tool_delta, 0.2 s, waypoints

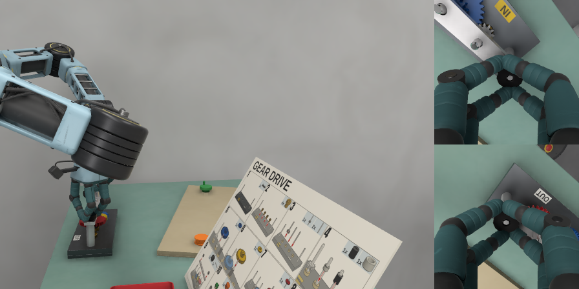R -289 320 823, 0 100 0, -77 0 64, 0, tips 19 -10 131, 19 3 129, -19 10 131, -19 -4 129. L -334 321 1042, 0 100 -1, -85 0 53, 0, tips 20 2 127, 19 -8 129, -19 1 125, -19 9 130. Base. Camera 424, 1 17 98, 100 -3 0

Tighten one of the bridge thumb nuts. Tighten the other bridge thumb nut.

R500500498500500503503t500500499i500507502m500499500r500493502 L501501499500500502500t499501501i500511496m500500501r500488495 B500500500
